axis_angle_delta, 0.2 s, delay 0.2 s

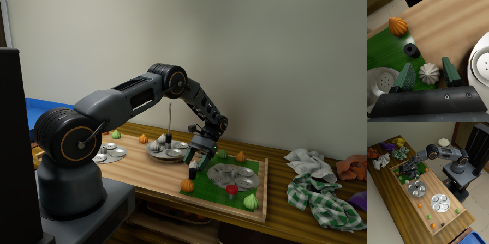R 463 -191 43, -67 24 -71, 34 94 -1, 57. Base. Camera -344 -404 466, 91 30 -30, 33 -94 7

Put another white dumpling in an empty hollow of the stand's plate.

position: 0.0 0.0 -0.1; rotation: -0.38 -0.93 0.04 0.1; gripper: 3.5
base: 0.0 0.0 0.0
